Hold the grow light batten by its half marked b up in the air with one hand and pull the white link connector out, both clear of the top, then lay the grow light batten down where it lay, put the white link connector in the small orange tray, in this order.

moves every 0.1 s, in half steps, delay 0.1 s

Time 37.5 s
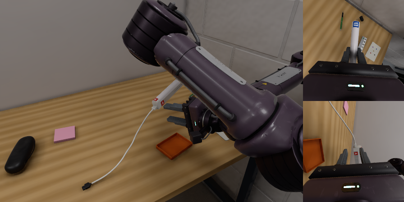C531 R508597395424522561474404503038e619562410 L534590451548582532577479440021e500524348

hold
hold
hold
hold
R493500514500498500494
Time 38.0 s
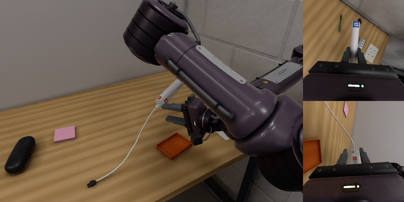C531 R507597394423522560473404501038e619561410 L536589451548581532577478440021e500524348

R483502527
R480504531
R481504527
R485502523
R487502517
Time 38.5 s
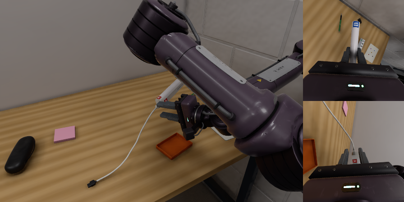C531 R502598402423522560473404501032e618556409 L535589451548581532577478440021e500524348

R489502513
R491500512
R498500508
hold
hold
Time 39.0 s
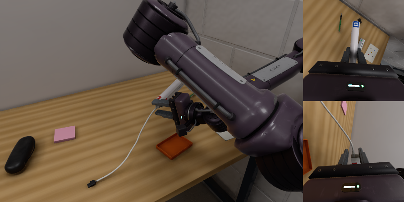C531 R499599405423522560473404501032e617555408 L535589451548581532577478440021e500524348

R502498498500500498468
hold
hold
hold
hold
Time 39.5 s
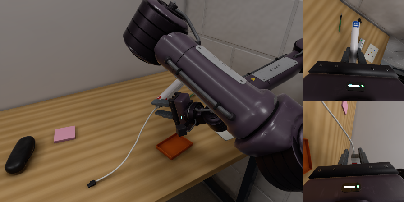C531 R499599405423523560472404501031e617556408 L535589451548581532577478440021e500524348

hold
hold
hold
hold
hold
R497498490
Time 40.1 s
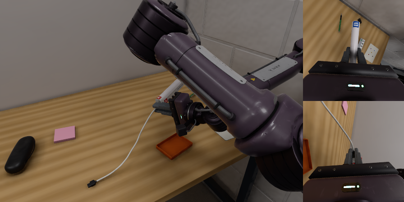C531 R499599405423523560472404501007e617556408 L535589451548581532577478440021e500524348

R491500482
R487504473
R484506465
R480506459
R483502471
